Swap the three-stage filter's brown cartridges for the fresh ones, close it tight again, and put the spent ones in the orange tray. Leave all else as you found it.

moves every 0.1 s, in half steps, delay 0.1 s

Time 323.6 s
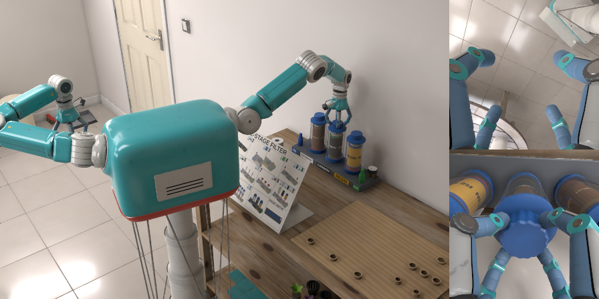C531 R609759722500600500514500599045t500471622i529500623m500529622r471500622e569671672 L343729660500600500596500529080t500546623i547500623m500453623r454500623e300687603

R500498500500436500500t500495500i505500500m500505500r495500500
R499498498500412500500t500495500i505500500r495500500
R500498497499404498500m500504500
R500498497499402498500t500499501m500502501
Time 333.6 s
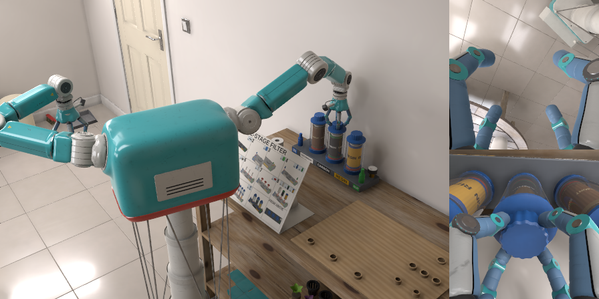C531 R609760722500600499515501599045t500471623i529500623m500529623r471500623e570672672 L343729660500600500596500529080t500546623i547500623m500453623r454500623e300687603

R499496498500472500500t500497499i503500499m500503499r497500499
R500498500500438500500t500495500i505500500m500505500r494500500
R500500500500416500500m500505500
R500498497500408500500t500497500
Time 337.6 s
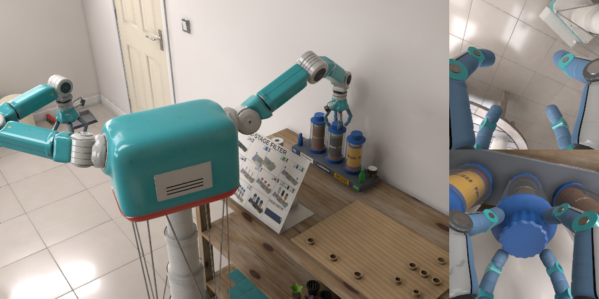C531 R609760722500600500483500599057t500465623i535500623m500535623r465500623e570672671 L343729660500600500596500529080t500546623i547500623m500453623r454500623e300687603

R499498498500410500500
R500498497500408500500
R502498499499408498500
R500498500499408498500
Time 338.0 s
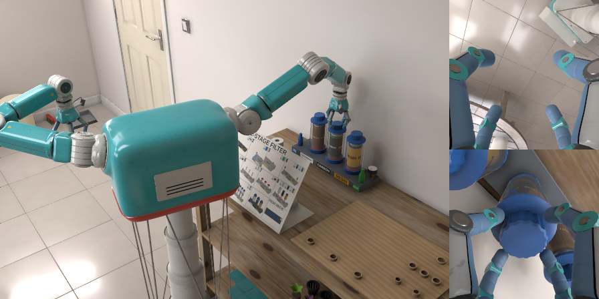C531 R609760722500600500424500565057t500464623i536500623m500535623r465500623e571672670 L343729660500600500596500529080t500546623i547500623m500453623r454500623e300687603

R500498497500408500500
R500498497500408500500
R500498500500410500500
R500498500500410500500
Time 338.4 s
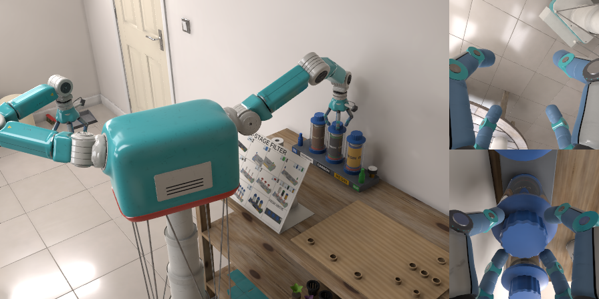C531 R609760722500600500400500502057t500464623i536500623m500535623r465500623e571673670 L343729660500600500596500529080t500546623i547500623m500453623r454500623e300687603

R502498499500414500500t500503500i496500500m500496500r504500500
R502498499500444500500t500504500r505500500
Ri496500500m500496500r505500500
R500498500502500499500t500504500i496500500m500496500r505500500
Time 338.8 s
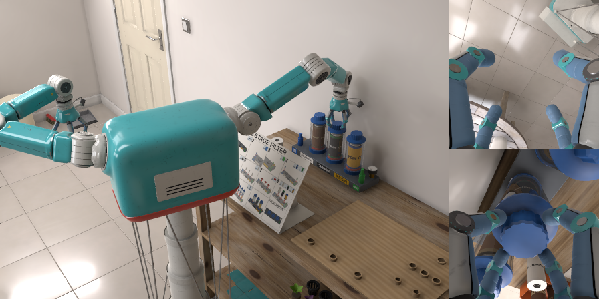C531 R609760722500600500408500461050t500468623i532500623m500532623r469500623e572673669 L343729660500600500596500529080t500546623i547500623m500453623r454500623e300687603

R499498498502510499500t500504500i496500500m500496500r505500500
R500498497500530500500i496500500m500496500
R500498497498550501500t500505499i492500498m500492498r509500497
R500498500500574500500t500518493i474500488m500474488r527500487
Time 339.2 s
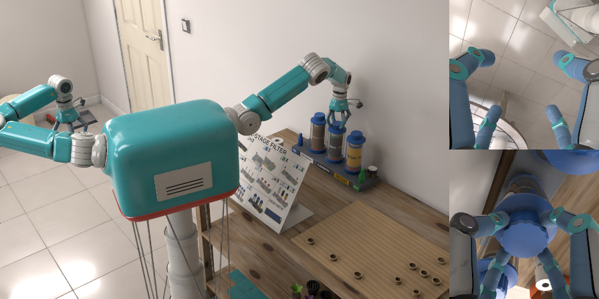C531 R609760722500600500402500482044t500471623i529500623m500528623r472500623e572673669 L343729660500600500596500529080t500546623i547500623m500453623r454500623e300687603

R500498500500594500500t500529484i461500475m500461475r540500473
R502496499501600502500
R502496499501602502500t500525486i465500479m500465478r536500477
R499496498500602500500t500523488i466500481m500466480r535500479
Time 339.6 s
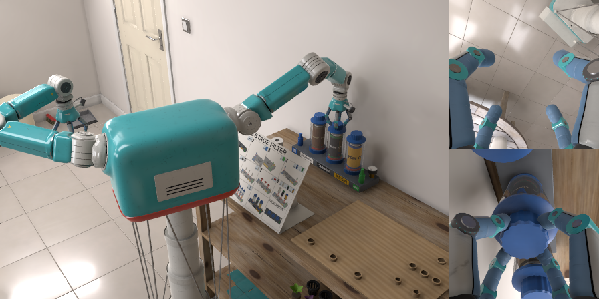C531 R609760722500600500415500552040t500473622i527500622m500527622r473500622e571673670 L343729660500600500596500529080t500546623i547500623m500453623r454500623e300687603

R499496498500602500500i467500481
R499496498501594502500
R499496498501582502500
R499496498500568500500
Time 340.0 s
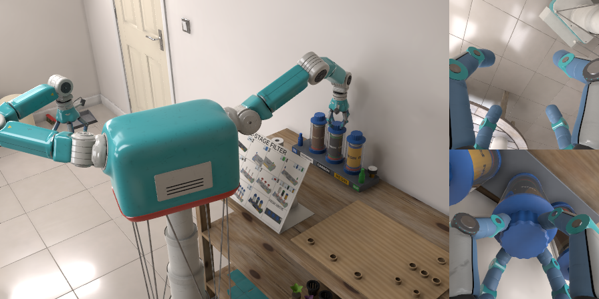C531 R609760722500600500468500595041t500473622i527500622m500527622r473500622e571672671 L343729660500600500596500529080t500546623i547500623m500453623r454500623e300687603

R499496498500558500500
R499496498500550500500
R499496498500542500500
R499496498503528500500
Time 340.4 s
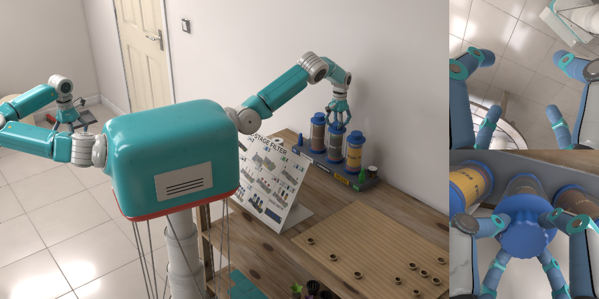C531 R609761722500600499502501600041t500473622i527500622m500527622r473500622e570672671 L343729660500600500596500529080t500546623i547500623m500453623r454500623e300687603

hold
R499496498500514500500i466500480
hold
Rt500525487i465500480m499465479r536500478
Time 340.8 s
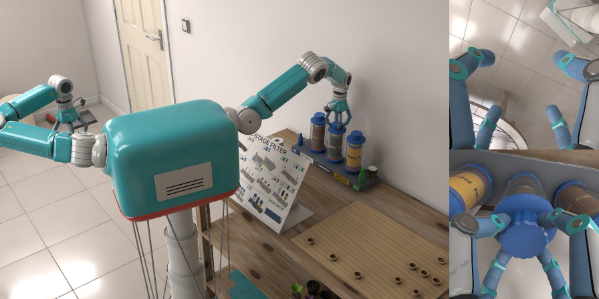C531 R609761722500600500503500600041t500473622i527500622m500527622r473500622e570672671 L343729660500600500596500529080t500546623i547500623m500453623r454500623e300687603

Rt500519492i472500487m500472486r529500486
R499496498501512502500t500507498i490500497m500490497r511500497
Rt500499500i501500500m500501500r499500500
Rt500498500i502500500m500502500r498500500
Rt500498500i503500500m500503500r498500500
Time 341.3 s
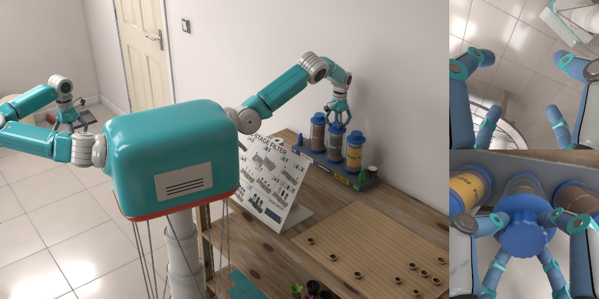C531 R609760722500600500506500600046t500470622i529500622m500529623r470500623e570672671 L343729660500600500596500529080t500546623i547500623m500453623r454500623e300687603

Rt500497500i504500500m500503500r497500500
R502494499t500494500i506500500m500506500r494500499
R502474499m500506500r494500499
R498454501r496500500e489478496
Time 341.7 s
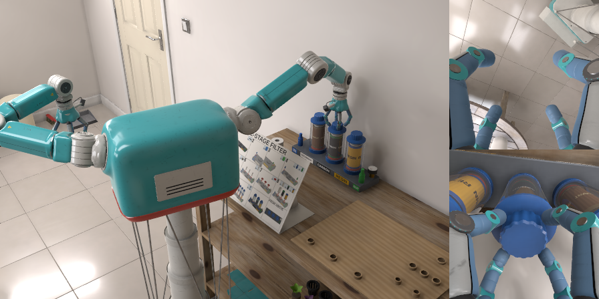C531 R609758722500600500508500600056t500465622i535500623m500534623r465500622e569671672 L343729660500600500596500529080t500546623i547500623m500453623r454500623e300687603

R488454517500496500500t500499501i502500501
R475464537500490500500
R464474552499488498500
R457482563500486500500
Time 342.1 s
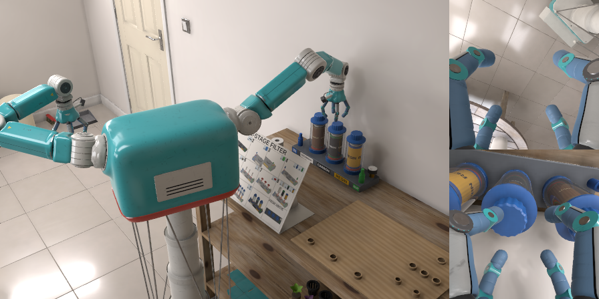C531 R604750729500600500503500600060t500463623i537500623m500536623r463500623e569670672 L343729660500600500596500529080t500546623i547500623m500453623r454500623e300687603

R457486563500486500500
R463490553500488500500e543596497
R472492546500490500500e532600503
R474494542500490500500e509574521
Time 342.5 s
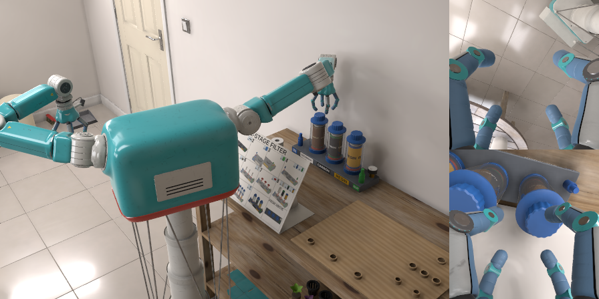C531 R596748741500600500493500600060t500464623i537500623m500536623r463500623e575687673 L343728660500600500596500529080t500546623i547500623m500453623r454500623e300687603

R482496526500492500500e499538518
hold
R500496500502498499500
hold
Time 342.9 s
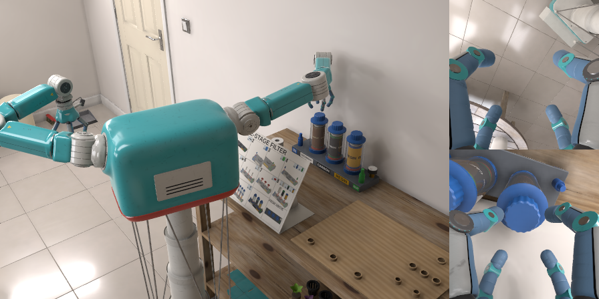C531 R594748745500600500489500599060t500464623i537500623m500536623r463500623e575692675 L343729660500600500596500529080t500546623i547500623m500453623r454500623e300687603

R502498499
R502502499500492500500
R502506499500482500500
R502512496500476500500
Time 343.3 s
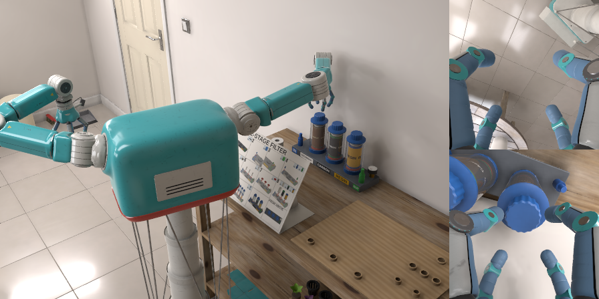C531 R594749745500600500483500598060t500464623i537500623m500536623r463500623e575692675 L343729660500600500596500529080t500546623i547500623m500453623r454500623e300687603

R502516496500474500500
R500520497500474500500
R502524499500474500500
R502528499500482500500
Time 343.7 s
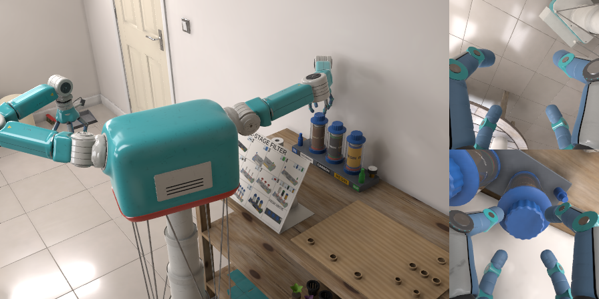C531 R594754745500600500463500593060t500464623i537500623m500536623r463500623e576694675 L343729660500600500596500529080t500546623i547500623m500453623r454500623e300687603

R499532498500492500500t500502500i498500500m500499501r501500501
R499530498t500506500i494500500m500490501r510500501
R500520500m500490500r507500500
R502510499t500506500i494500500m500494500r506500500
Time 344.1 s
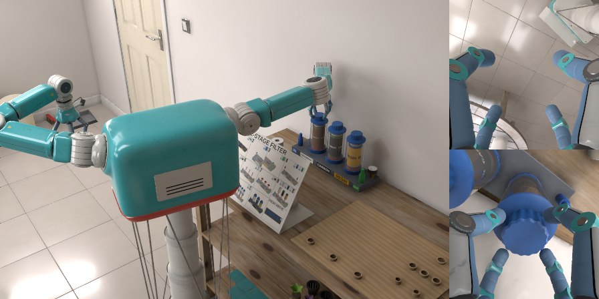C531 R594760745500600500460500592049t500468623i533500623m500530624r469500624e576698675 L343729660500600500596500529080t500546623i547500623m500453623r454500623e300687603

Rt500505500i494500500m500497500r504500500
Rt500505498i492500497m500491497r509500497
Rt500512495i482500493m500480492r519500492
Rt500516493i476500489m500473487r525500488
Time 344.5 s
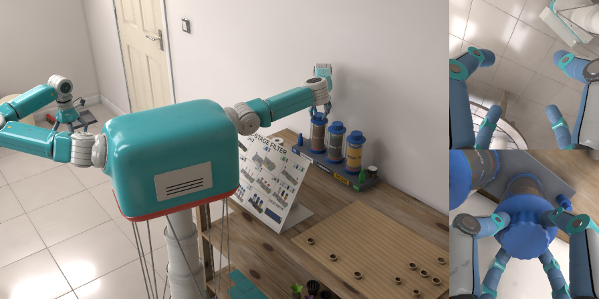C531 R594761745500600500460500592042t500472623i529500623m500528623r473500623e576698675 L343729660500600500596500529080t500546623i547500623m500453623r454500623e300687603

hold
Rt500517493i474500488m500472487r525500488
hold
R502496499500496500500
R502496499500480500500
R502496499500460500500
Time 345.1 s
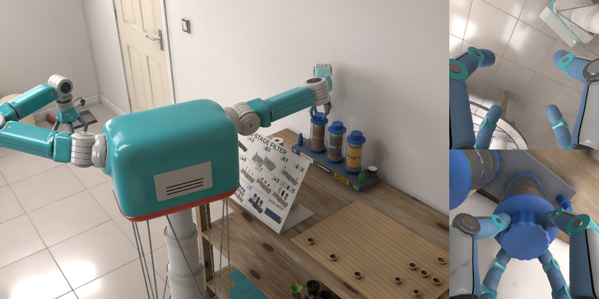C531 R594761745500600500458500591041t500473622i528500623m500527623r474500622e576698675 L343729660500600500596500529080t500546623i547500623m500453623r454500623e300687603

R502496499500440500500
R502496499500426500500
R502496499500418500500t500516493i475500489m500474488r524500489
R500496497502414499500
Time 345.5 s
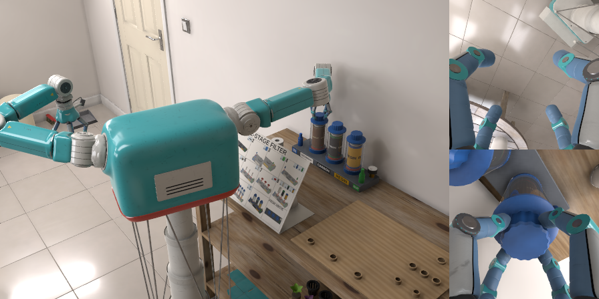C531 R594761745500600500421500562041t500473622i528500623m500527623r474500622e576699675 L343729660500600500596500529080t500546623i547500623m500453623r454500623e300687603

R500496497502414499500
R502496499500416500500
R502496499500416500500
R502496499500414500500
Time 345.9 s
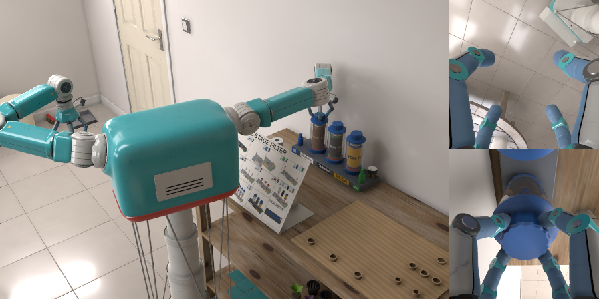C531 R594761745500600500400500502041t500473622i528500623m500528623r474500622e576699675 L343729660500600500596500529080t500546623i547500623m500453623r454500623e300687603

R502496499499416498500m501473487e500510500
R503496498502426499500t500511496i483500494m500482493r517500494
R503496498502456499500t500503499i496500499m500495499r504500499
Rt500499500i501500500m500501500r499500500
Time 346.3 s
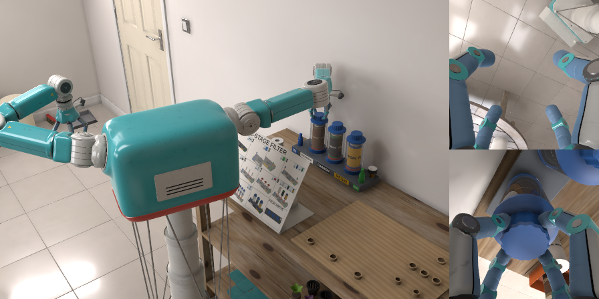C531 R594760745500600500415500448042t500473622i528500623m500528623r473500623e576700675 L343729660500600500596500529080t500546623i547500623m500453623r454500623e300687603

R502496499500502500500t500498500i502500500m500502500r498500500
R502496499500516500500t500497500i503500500m500503500r497500500
R502496499500548500500t500495500i505500500m500505500r494500500
R500496497500578500500t500495500m500505500r494500500
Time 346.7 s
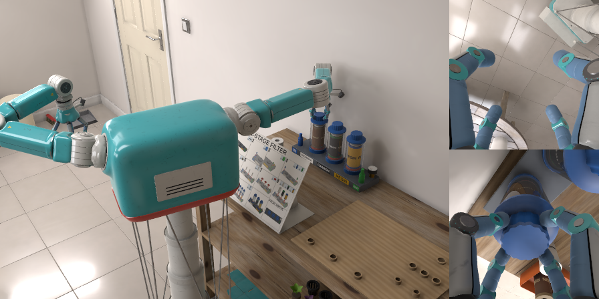C531 R594760745500600500411500454048t500470623i531500623m500532623r470500623e576699675 L343729660500600500596500529080t500546623i547500623m500453623r454500623e300687603

R499498498500590500500t500496500
R500498500500590500500i502500500
R500498500501590502500
R500498500501590502500
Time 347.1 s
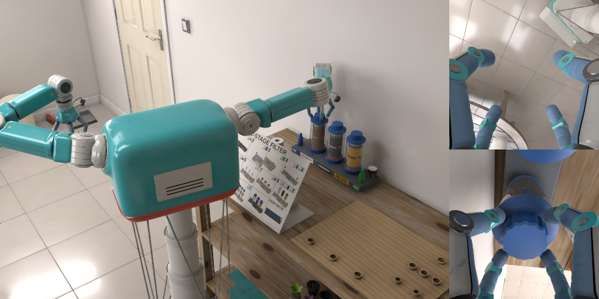C531 R594760745501600500402501519057t500465623i535500623m500536623r465500623e576698675 L343729660500600500596500529080t500546623i547500623m500453623r454500623e300687603

R500498497500590500500
R500496497500592500500
R500498497500590500500
R500498500501578502500t500504500i495500500m500495500r505500500
